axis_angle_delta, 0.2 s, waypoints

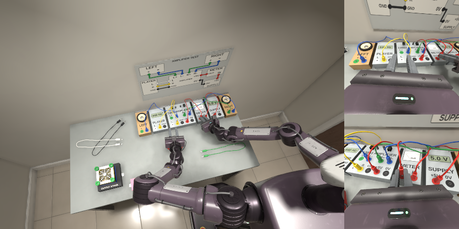R 622 125 882, 81 29 -50, 34 -94 0, 11. L 532 339 955, 93 -5 -37, -5 -100 0, 27. Base. Camera 85 419 2067, 45 -7 -89, -15 -99 0

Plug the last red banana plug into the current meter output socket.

right position: 0.0 0.0 -0.6; gripper: 0.0
left position: 0.0 0.0 0.0
base: 0.0 0.0 0.0
